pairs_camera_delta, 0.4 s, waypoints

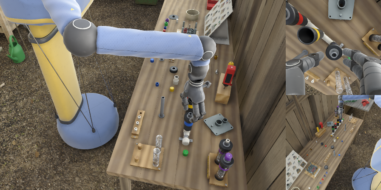R 221 80 1133, 1 72 70, 42 63 -65, 51, tips 0 -37 177, 15 34 178, -15 39 179. Base. Camera 1019, 0 -71 -70

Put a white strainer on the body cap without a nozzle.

position x=+1 y=-2 z=+0 rotation rx=+0.1 ry=-0.2 rz=+0.1 grip=+2 thumb thumb_x=+0 thumb_y=-1 thumb_z=+0 index index_x=+0 index_y=+3 index_z=+0 middle middle_x=+0 middle_y=-1 middle_z=+0 | base forward=+0 left=+0 turn_left=+0.0
